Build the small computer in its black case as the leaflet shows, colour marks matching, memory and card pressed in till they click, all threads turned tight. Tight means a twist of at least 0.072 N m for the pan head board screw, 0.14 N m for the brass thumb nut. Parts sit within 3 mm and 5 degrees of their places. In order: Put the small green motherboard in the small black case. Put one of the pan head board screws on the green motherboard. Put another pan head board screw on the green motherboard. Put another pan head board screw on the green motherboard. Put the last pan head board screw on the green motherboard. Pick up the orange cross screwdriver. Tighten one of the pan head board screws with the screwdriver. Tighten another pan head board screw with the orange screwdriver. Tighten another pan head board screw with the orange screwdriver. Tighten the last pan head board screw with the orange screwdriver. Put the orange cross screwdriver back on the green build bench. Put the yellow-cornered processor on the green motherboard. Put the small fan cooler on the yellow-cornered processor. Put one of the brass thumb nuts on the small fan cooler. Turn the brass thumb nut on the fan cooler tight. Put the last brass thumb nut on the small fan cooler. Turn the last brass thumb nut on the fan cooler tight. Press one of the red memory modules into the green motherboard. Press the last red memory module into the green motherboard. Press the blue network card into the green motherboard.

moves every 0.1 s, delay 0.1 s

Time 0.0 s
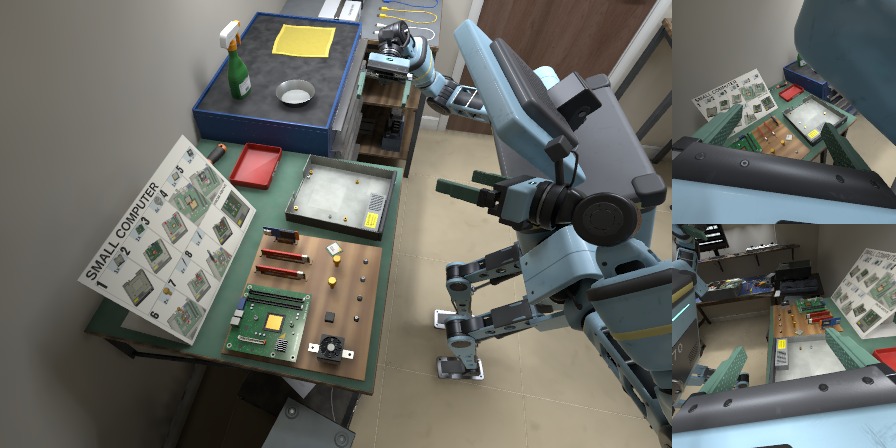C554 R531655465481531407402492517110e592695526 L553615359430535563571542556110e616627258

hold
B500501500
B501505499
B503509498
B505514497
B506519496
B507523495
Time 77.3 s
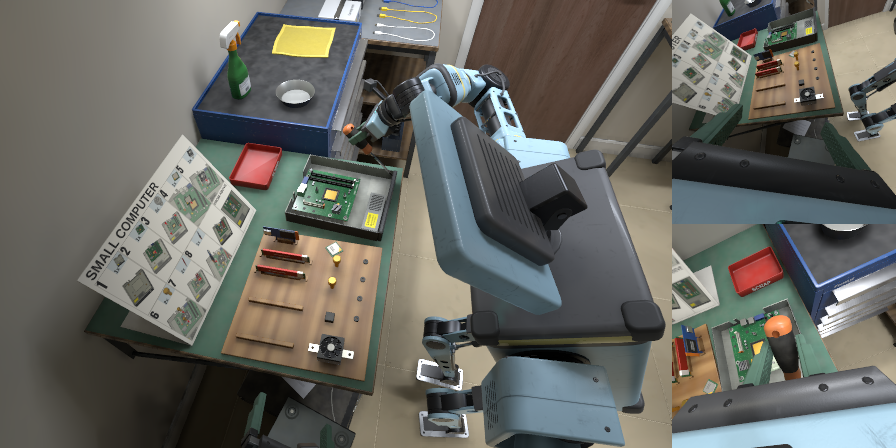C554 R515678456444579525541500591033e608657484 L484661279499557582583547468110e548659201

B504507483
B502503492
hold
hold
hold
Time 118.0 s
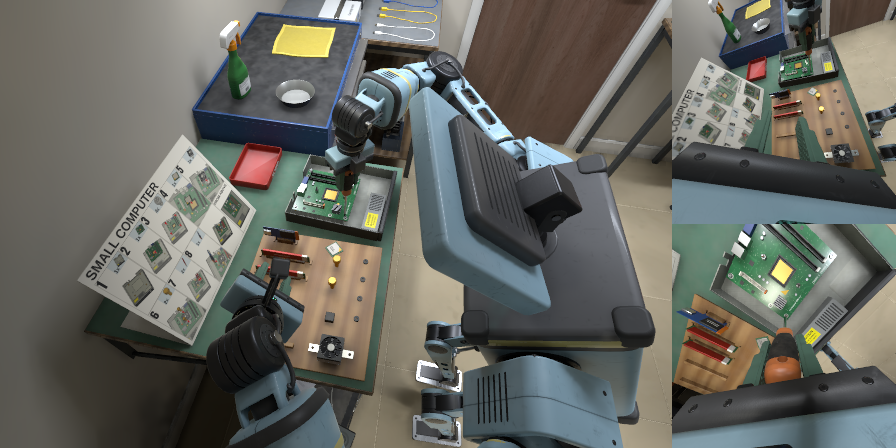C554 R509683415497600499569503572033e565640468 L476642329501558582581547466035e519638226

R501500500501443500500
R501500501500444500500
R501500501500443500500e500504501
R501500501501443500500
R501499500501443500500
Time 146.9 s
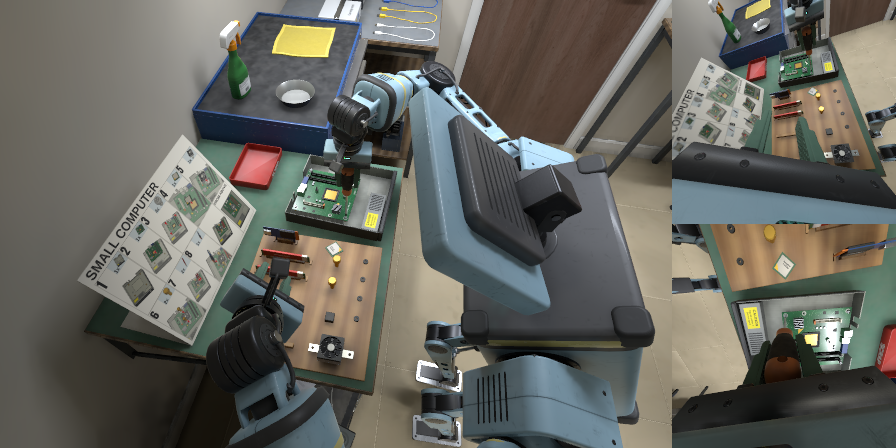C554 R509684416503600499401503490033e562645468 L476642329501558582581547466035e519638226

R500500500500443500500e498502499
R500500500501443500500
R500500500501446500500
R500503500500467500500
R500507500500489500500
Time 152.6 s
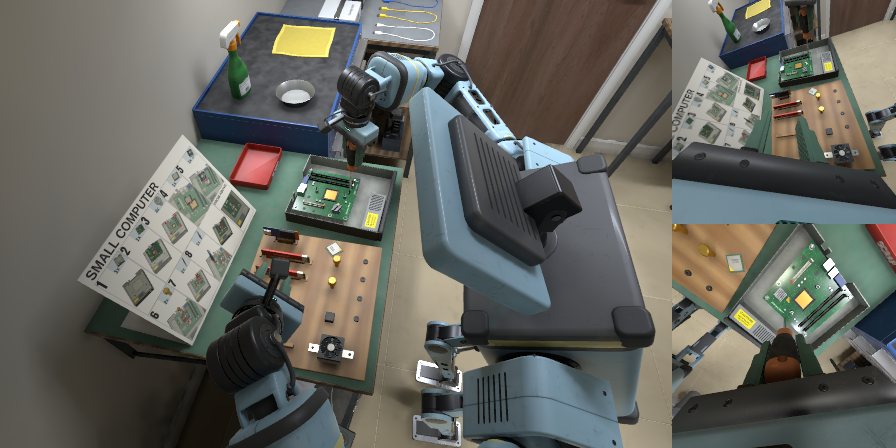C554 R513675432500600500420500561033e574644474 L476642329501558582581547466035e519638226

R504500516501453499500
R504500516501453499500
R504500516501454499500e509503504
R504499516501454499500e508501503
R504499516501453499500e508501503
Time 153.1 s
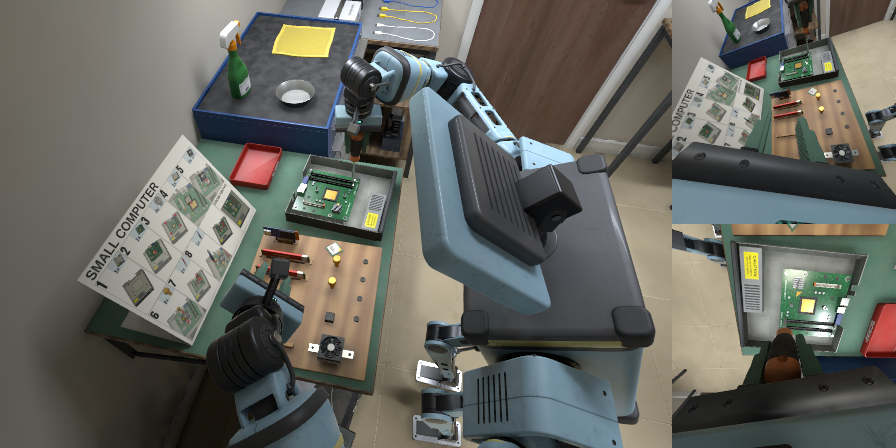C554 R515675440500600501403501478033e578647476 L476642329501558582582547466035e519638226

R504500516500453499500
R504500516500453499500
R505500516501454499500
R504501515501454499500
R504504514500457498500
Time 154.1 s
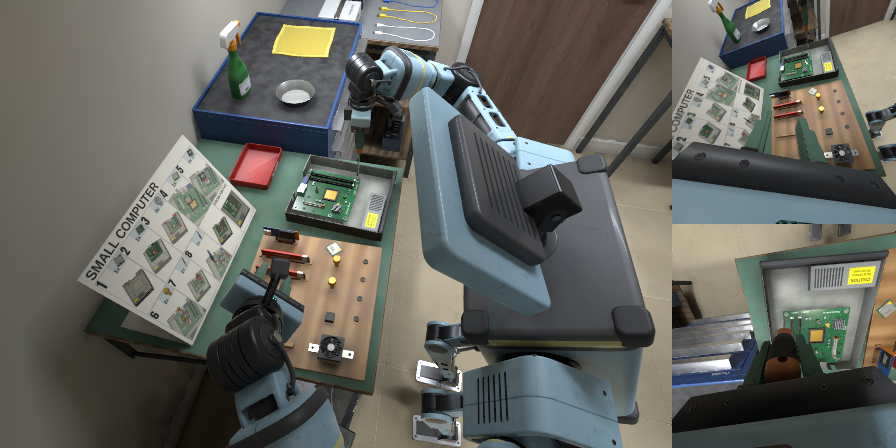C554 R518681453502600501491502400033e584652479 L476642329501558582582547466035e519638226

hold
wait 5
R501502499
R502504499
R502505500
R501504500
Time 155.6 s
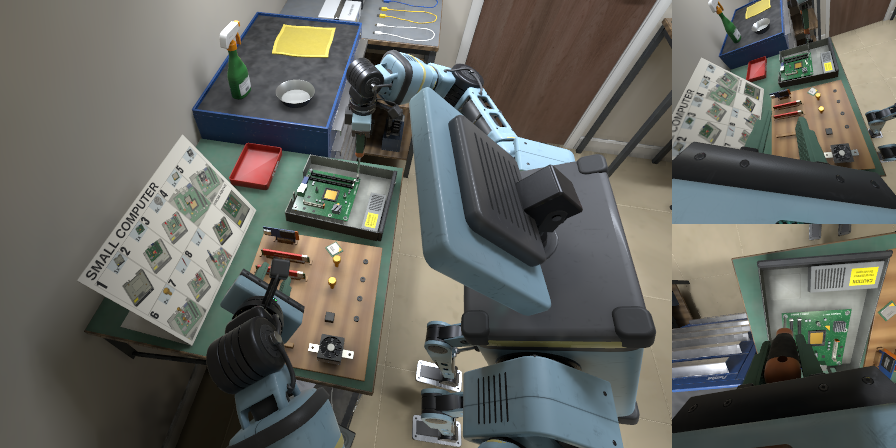C554 R518684452501600501491501400033e585653479 L477642329501558582581547466035e519638226

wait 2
R501504501500524499500e501497500 Le500501500
R501504501500548499500e502496500
R501504501500557499500
R501504501500558499500
R502504501499559499500
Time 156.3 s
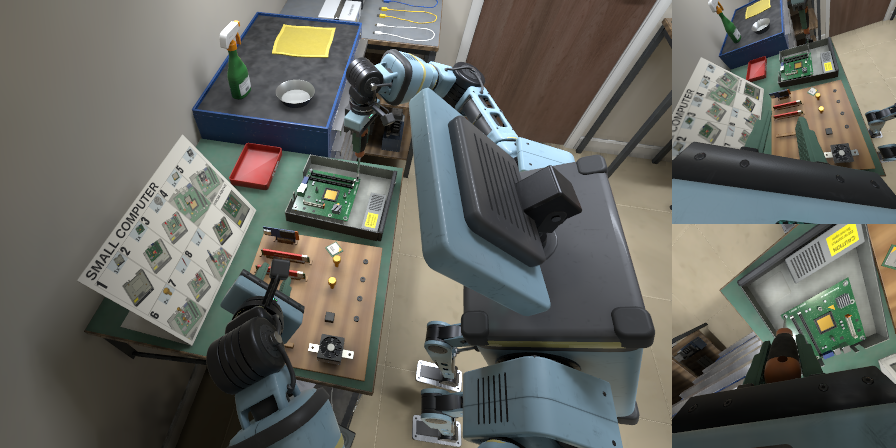C554 R518684452502600500431501427033e586652479 L476642329501558582581547466035e519638226

R502504501499559500500
R502504500500558499500e504498500
R501504500500559499500e502497500
R501504500499559499500e504500501
R501504500499558499500e504501501
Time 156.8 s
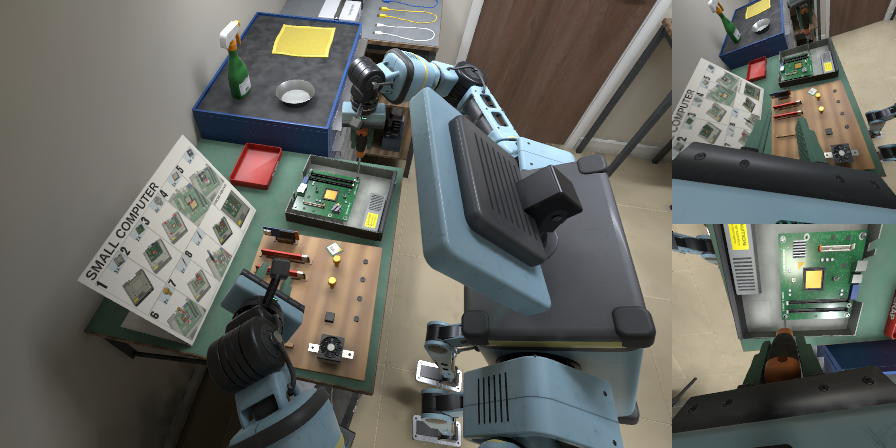C554 R519684452500600498404501528033e588652480 L477642329501558582581547466035e519638226

R501505499499558499500e502499500
R500505499499559499500e502498500
R500505499499559499500
R500505499499559499500
R500505500499559500500
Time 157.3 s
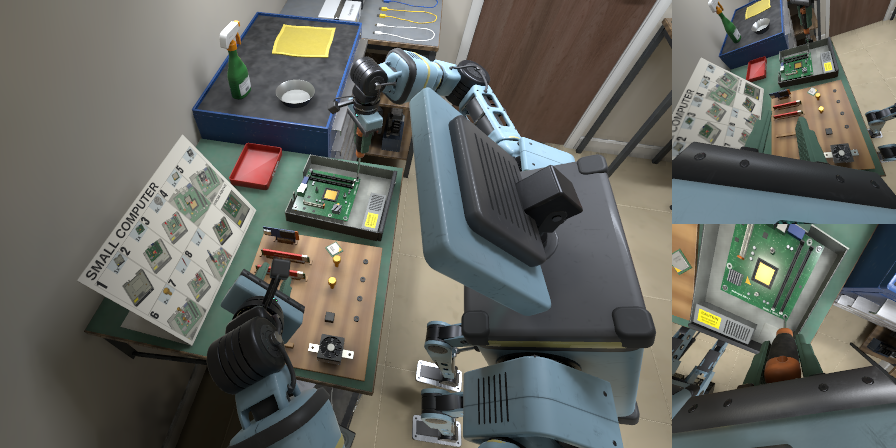C554 R519684452498600498480501598033e589651480 L477642329501558582581547466035e519638226

R499505500499558500500
R499505500499558500500
R499505500499558500500e500496499
R499505501499558500500
R499505501499559500500
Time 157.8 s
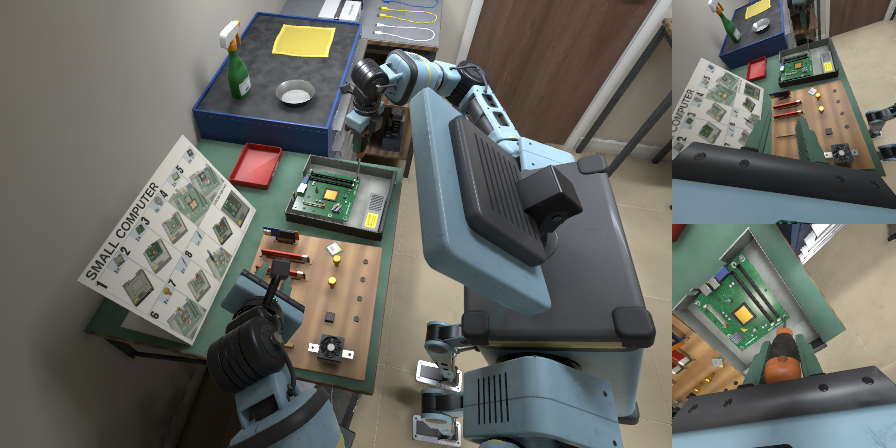C554 R519684452497600501577502564033e589650480 L477642329501558582581547466035e519638226

R498505501499559500500
R498505501499559500500
R499505501499558500500e498498499
R499505501500555500500e498497499
R499505501500534500500
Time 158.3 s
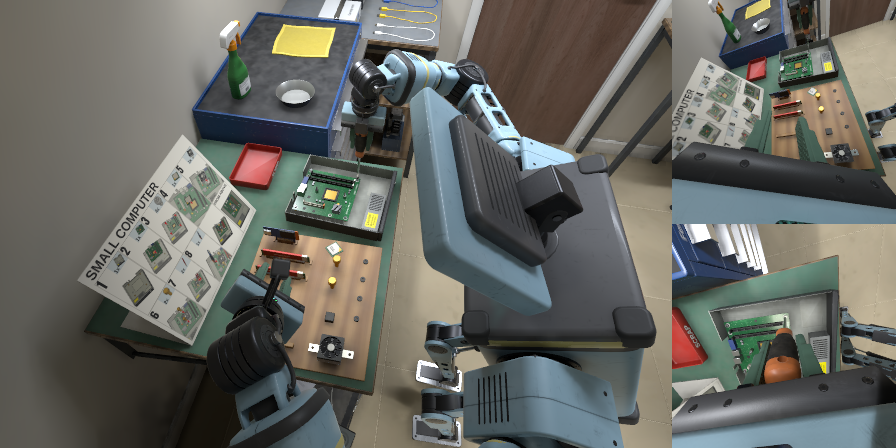C554 R518684452499600502592502462033e587649479 L477642329501558582581547466035e519638226

R500505501500513500500
hold
hold
R499501501
R499498501500496499500
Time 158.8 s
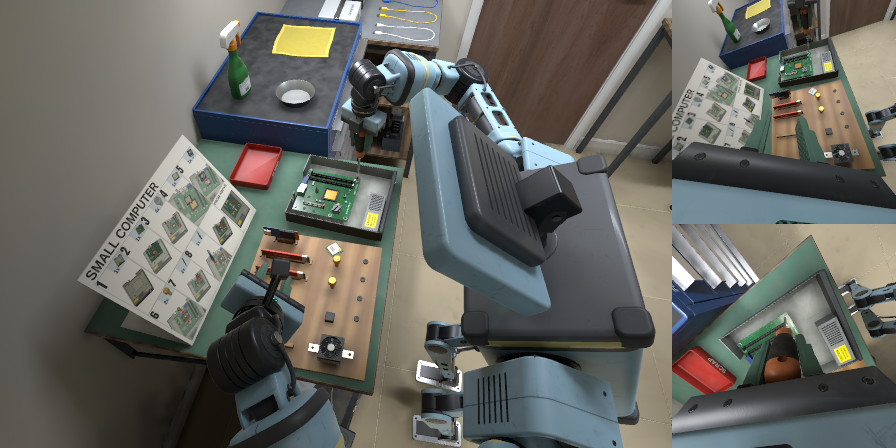C554 R518684452499600502583502444033e587649479 L477642329501558582581547466035e519638226

R500497501501477500500
R501497500501455500500
R501499499500445500500
R500500499500444500500e504501501
R500500499501443500500
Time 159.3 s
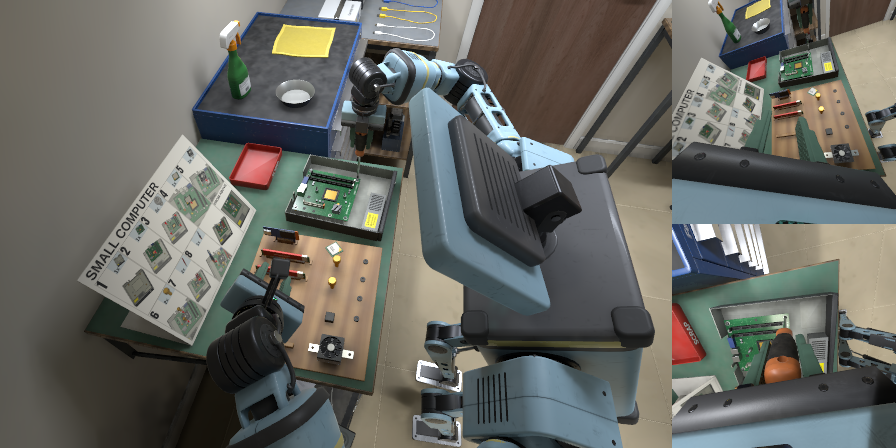C554 R518684452498600501600502507033e588650480 L476642329501558582581547466035e519638226

R501499499501443500500
R501500500501443500500
R501500500500442500500e502499500
R501500500500443500500
R501500501501444500500
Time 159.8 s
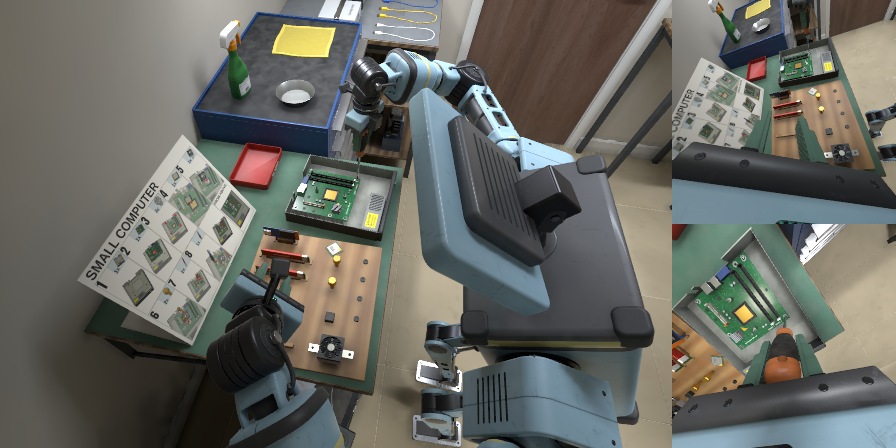C554 R519684452498600499541502591033e589651480 L476642329501558582581547466035e519638226

R501500501501443500500
R501500501501443500500
R500500500500443500500e498499499
R500500500500444499500
R500499501501443500500
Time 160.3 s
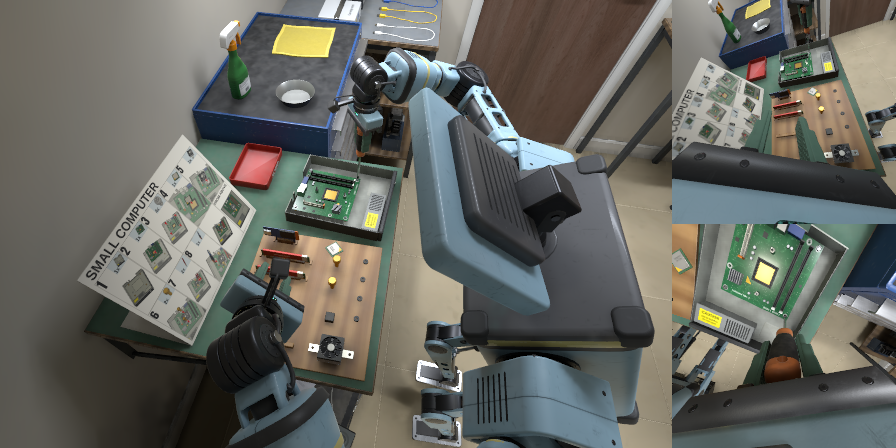C554 R519684452500600497440502580033e588652480 L476642329501558582582547466035e519638226

R500500501501443500500
R500500501501443500500e497499499
R499500501500443500500
R499500500500443500500
R499500500501443500500
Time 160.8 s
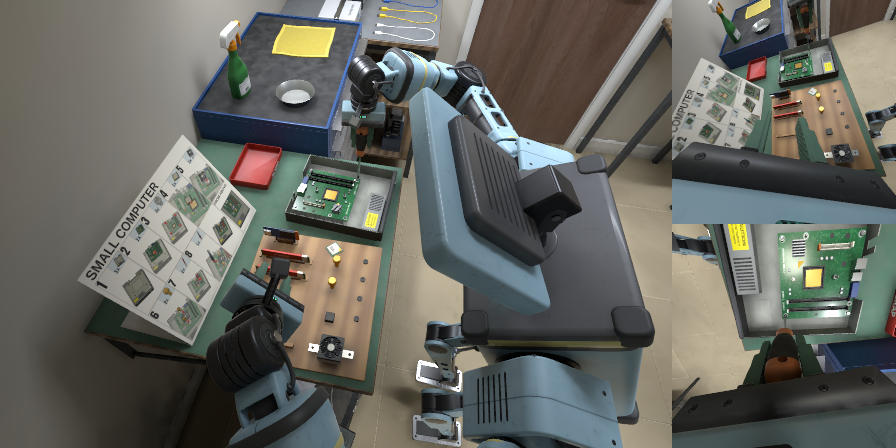C554 R519684453502600498401502486033e586652479 L476642329501558582581547466035e519638226

R499500500501443500500e499499499
R499500500501447500500
R500503500500467500500
R500506501500492499500
R501504501500522500500
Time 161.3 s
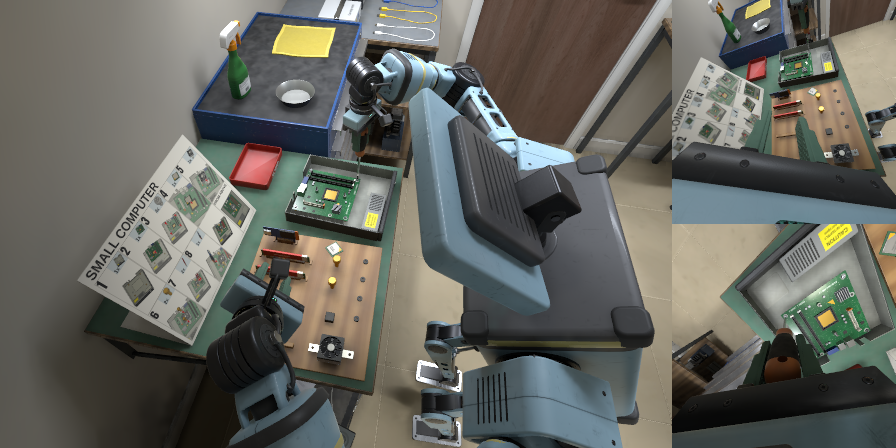C554 R518684453502600500443501418033e586653479 L476642329501558582581547466035e519638226

R501504501500545499500
R501504501500556499500
R501504500500558499500e504499500
R502504500500558500500e505498501
R502504500499558500500e506499501
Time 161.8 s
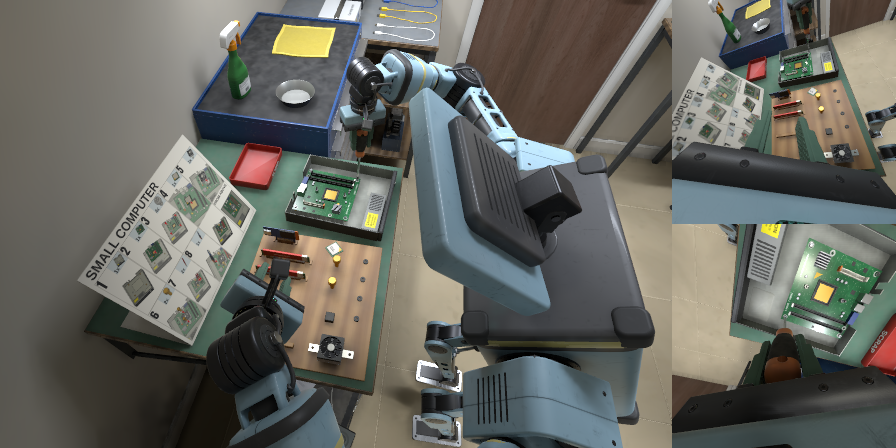C554 R519684452501600498401501490033e587652480 L476642329501558582581547466035e519638226

R501504500499558499500e504500501
R500504499499558499500e501500500
R500504499499558499500e501500500
R500504499499558499500e503501501
R500504499499559500500e502499500
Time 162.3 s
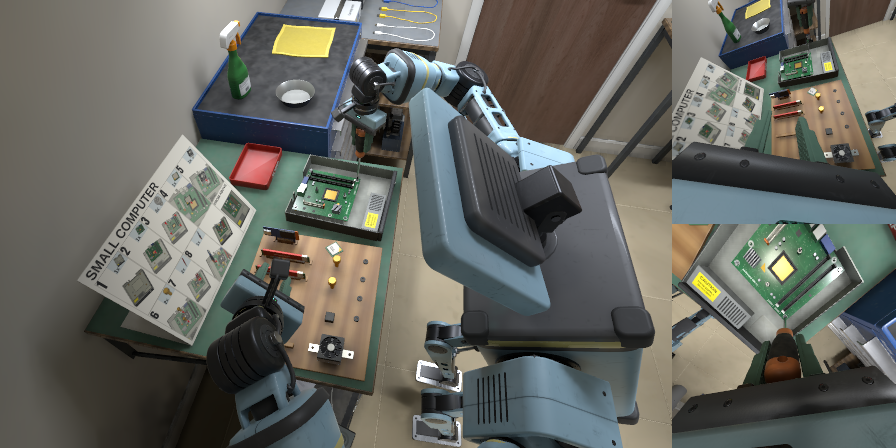C554 R519684452499600498443501582033e588652480 L476642329501558582582547466035e519638226

R500504500499559500500e501499500
R500504500499559500500e501500500
R499504500499558500500e500500500
R499504500499558500500e500500500
R499504500499558500500e501498500
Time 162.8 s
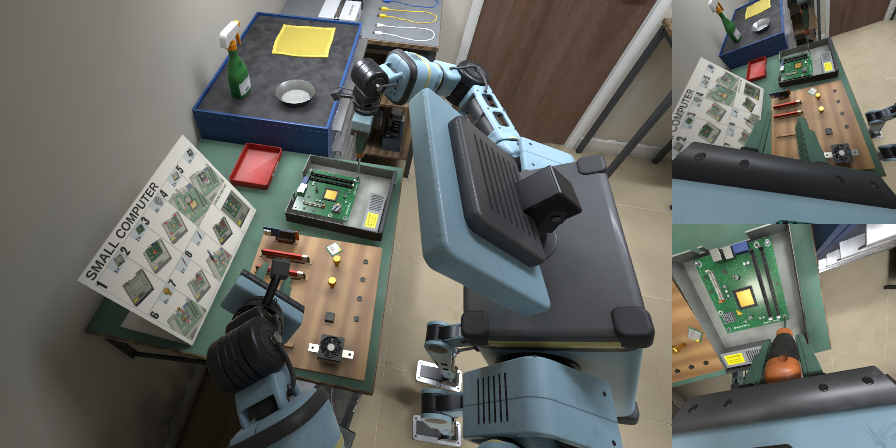C554 R519684452497600500545502589033e589651480 L477642329501558582581547466035e519638226

R499504500499558500500
R499504500499558500500
R499503501499558500500
R499503501499558500500
R499503501499558500500e498498499
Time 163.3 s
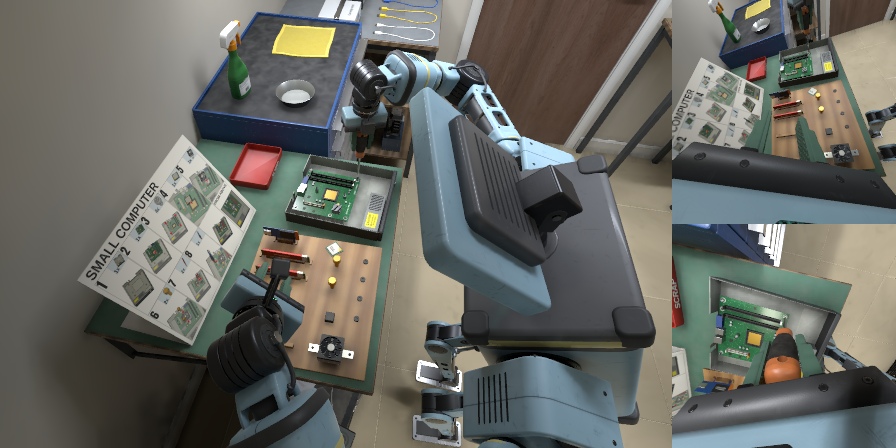C554 R518685452498600502600502503033e588651480 L477642329501558582581547466035e519638226

R499503501500554500500
R500503501500534500500
R500503501500513500500
hold
hold
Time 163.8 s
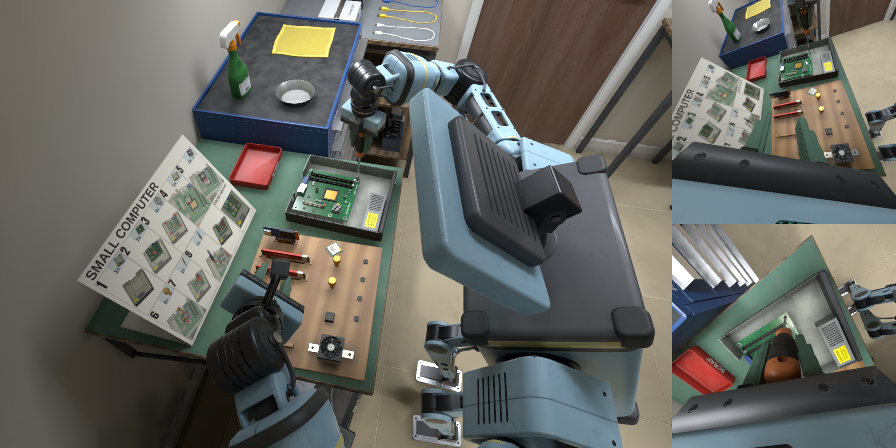C554 R518685452499600502583502444033e587650479 L476642329501558582581547466035e519638226

R500499501
R500496501501497500500
R500496500501477500500
R500498499501455500500
R500499499500445500500e501500500
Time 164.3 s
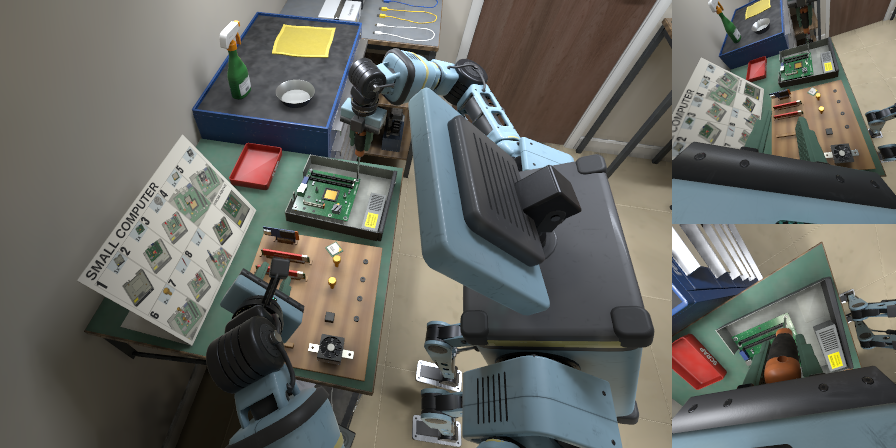C554 R518684452499600502597502475033e587650479 L476642329501558582581547466035e519638226

R500499499500444500500
R501499499501443500500
R501500500501443500500e504501501
R501500500501443500500
R501500500501443500500
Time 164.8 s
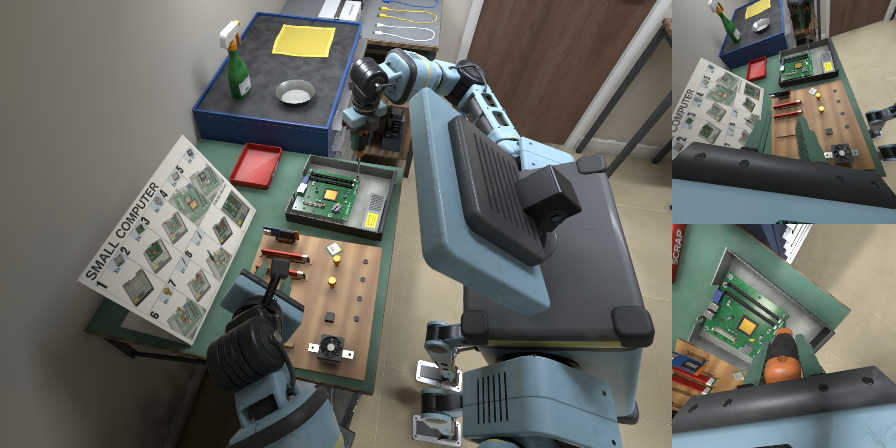C554 R519683452497600500568502573033e588651480 L476642329501558582581547466035e519638226

R501500500501443500500
R501500500500443500500e501500500
R501500501500444500500
R500500501501443500500
R500500501501443500500
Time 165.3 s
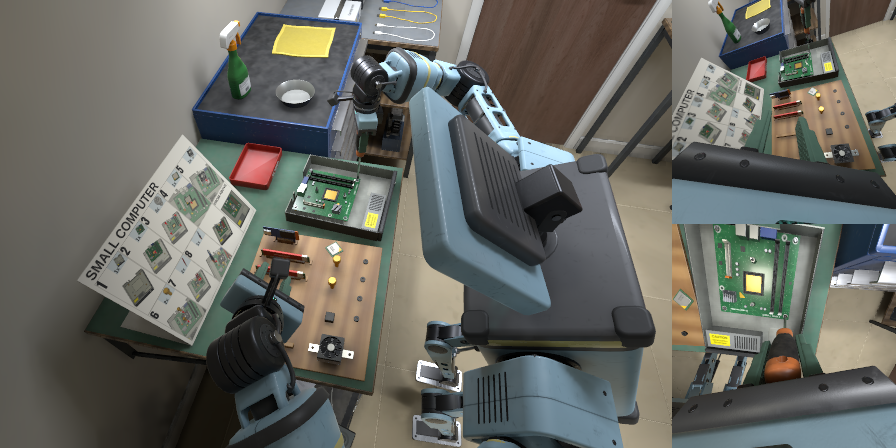C554 R519684452498600498469502595033e588652480 L476642329501558582581547466035e519638226

R500500501501443500500e498499499
R500500501501443499500
R500500500501443499500
R500500500500443500500
R500500501500443500500
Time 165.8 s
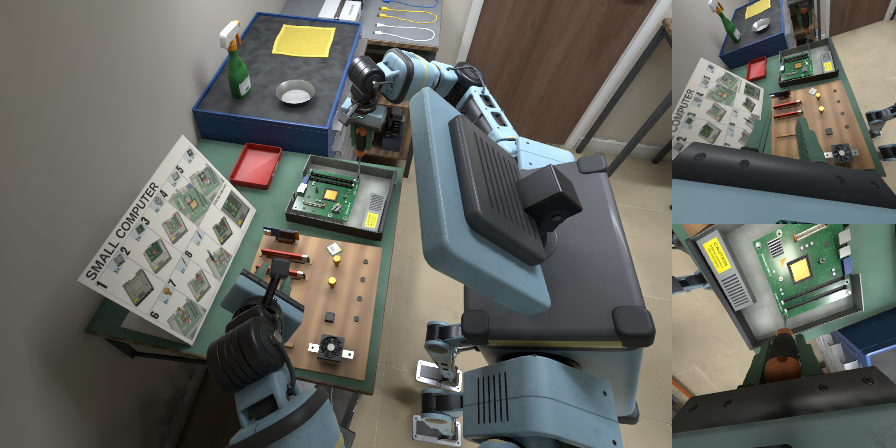C554 R519684452501600498402502518033e587652480 L476642329501558582582547466035e519638226

R499499501501443500500e498499499
R499500500501443500500
R499500500500444500500
R500501500500447499500
R499503501501467500500
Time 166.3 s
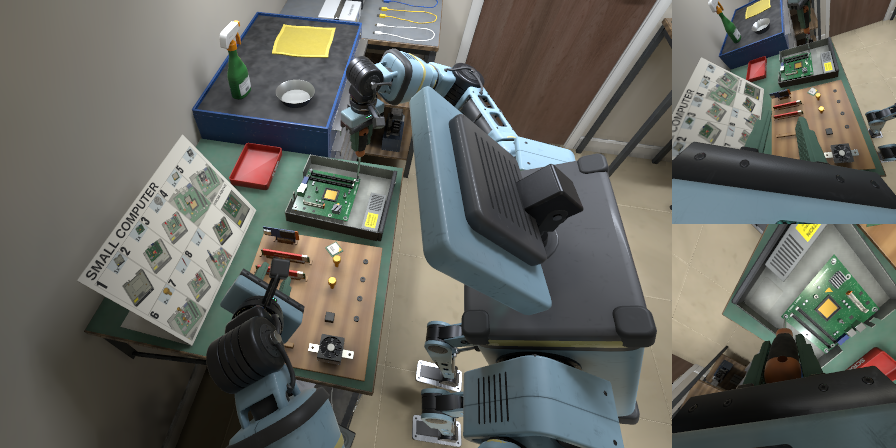C554 R519684453503600500436502423033e585653479 L476642329501558582582547466035e519638226

R500506500501492500500
R501505500500522500500e503498501 Le500501500
R501503501500546500500e505498501
R501503501499556499500
R501503501499558499500
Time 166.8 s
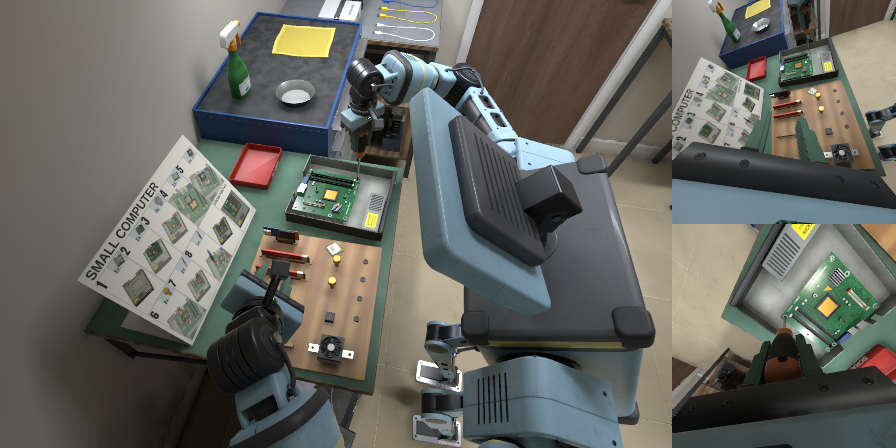C554 R519685453502600499409501459033e586653479 L477642329501558582582547466035e519638226

R501503500500558499500e504499500
R501504500500558499500
R501504500500558499500
R501504499499558499500
R501504499499558500500e505498500
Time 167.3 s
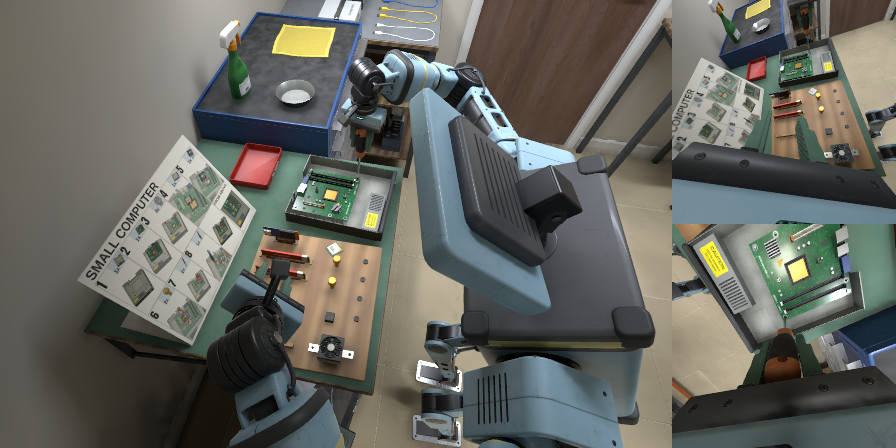C554 R519685452500600497420501560033e588653480 L476642329501558582581547466035e519638226

R501504499499558500500e505498501
R500504499499558499500e501499500
R499504500499558499500e501499500
R499504500499559499500
R500504500499559500500
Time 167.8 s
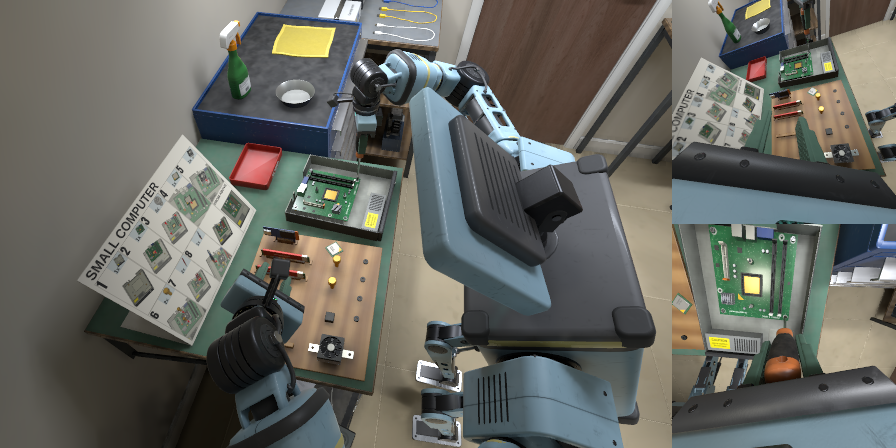C554 R519685452498600499515502599033e589652480 L476642329501558582581547466035e519638226

R500504500499558500500
R499504500499558500500
R499504500499557500500e499498499
R499504500499557500500e498497499
R499504501499558500500e498497499
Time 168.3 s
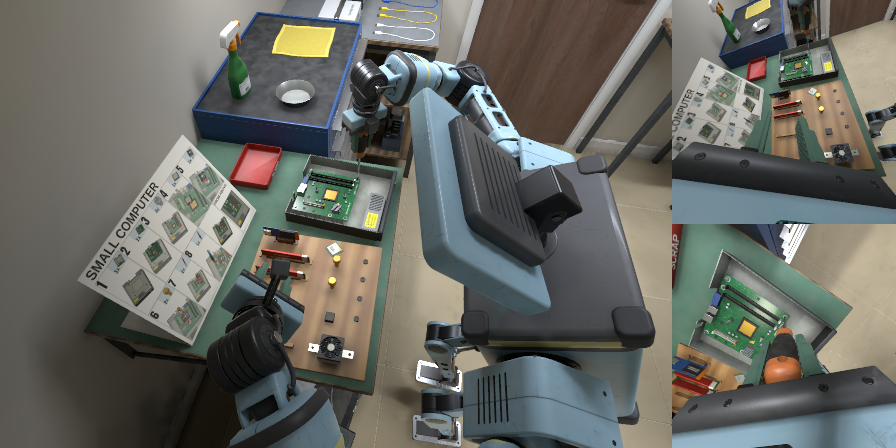C554 R519685452498600501594502535033e588651480 L477642329501558582582547466035e519638226

R499504501499558500500
R499504501500558500500
R499504501500554500500
R500504501500534500500
R500504501500513500500
